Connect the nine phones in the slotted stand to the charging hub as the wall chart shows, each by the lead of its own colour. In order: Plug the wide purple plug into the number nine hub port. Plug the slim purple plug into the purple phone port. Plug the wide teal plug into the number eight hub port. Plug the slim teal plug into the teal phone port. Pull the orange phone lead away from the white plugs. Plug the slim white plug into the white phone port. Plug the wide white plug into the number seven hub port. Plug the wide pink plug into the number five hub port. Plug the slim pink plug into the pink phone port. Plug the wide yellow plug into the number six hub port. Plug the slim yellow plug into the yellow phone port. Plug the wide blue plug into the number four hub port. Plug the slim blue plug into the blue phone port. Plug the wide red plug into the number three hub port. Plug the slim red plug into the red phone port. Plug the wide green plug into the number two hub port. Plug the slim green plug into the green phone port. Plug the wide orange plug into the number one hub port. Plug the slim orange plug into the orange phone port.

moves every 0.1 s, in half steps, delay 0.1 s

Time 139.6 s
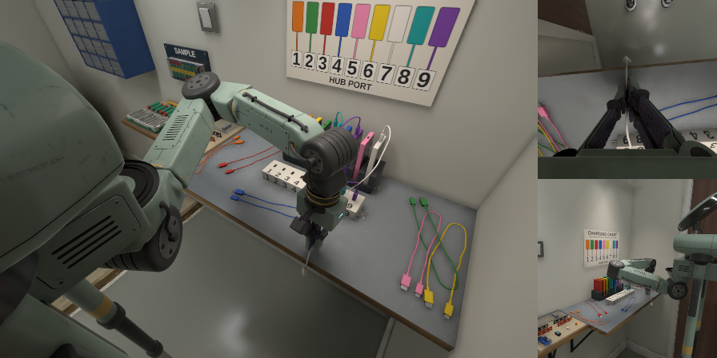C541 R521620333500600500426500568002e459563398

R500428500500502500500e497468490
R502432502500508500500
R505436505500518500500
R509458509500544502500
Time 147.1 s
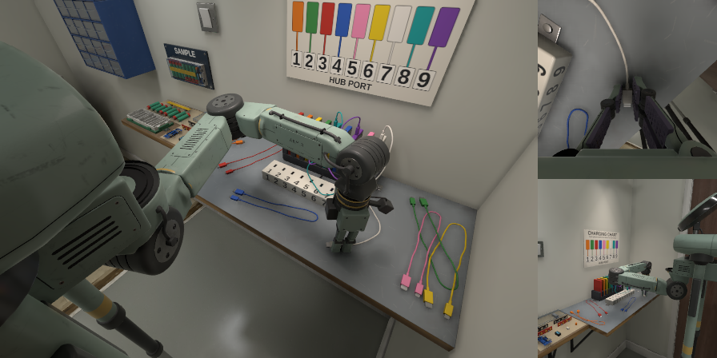C541 R537629337500600500497500400016e470576397

hold
R500500500500500500497
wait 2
R500486500500494498500
R500470500500484498500
R500466500501464496500
R502468500501444492500e490468499
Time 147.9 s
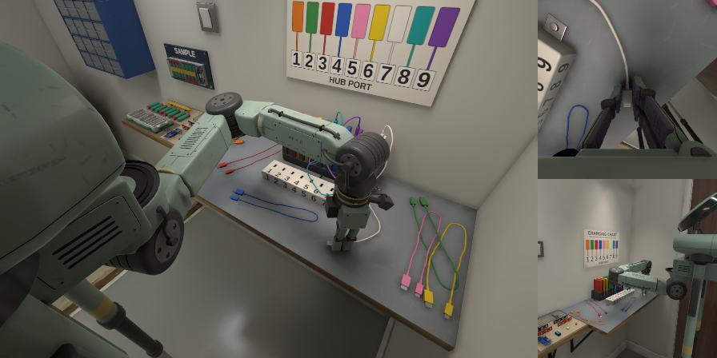C541 R537626337501600500503500400016e470575397

R500466500503430492500e490458497
R500462502503424492500e491456495
R500462502505418491500e495454493
R501462504507416491500e500444486
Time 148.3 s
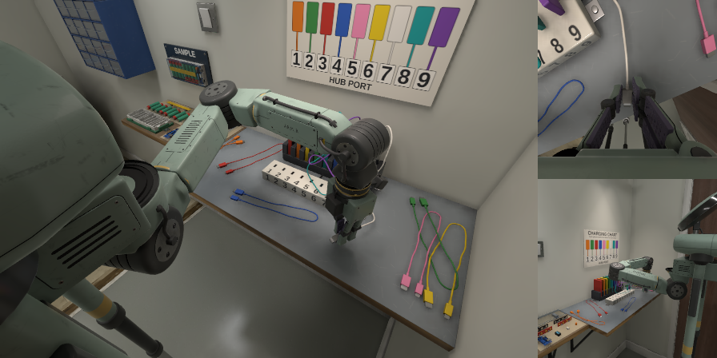C541 R537619337506600504549500413016e468567397

R501462504507418493500e504440481
R501460506509416495500e507438479
R499464508510418497500e511440474
R498466512510416497500e511444472
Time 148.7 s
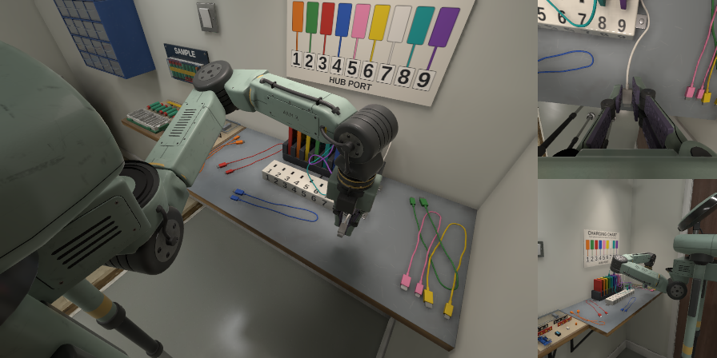C541 R537611338506599513590500457016e469554393

R496470515510418499500e520476481
R496470517508418501500e519488488
R499474520504418501500e506478487
R497476525502418500500
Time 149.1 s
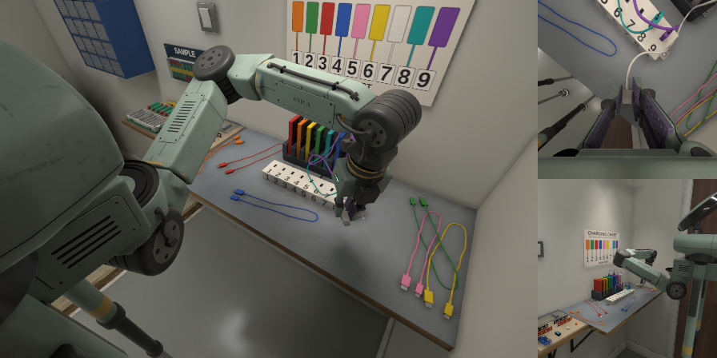C541 R536604341496598521598500518016e472547389

R495478527500418498500
R496482531498418498500e487508510
R496486533498418498500e485512512
R496492531498416500500e482498504
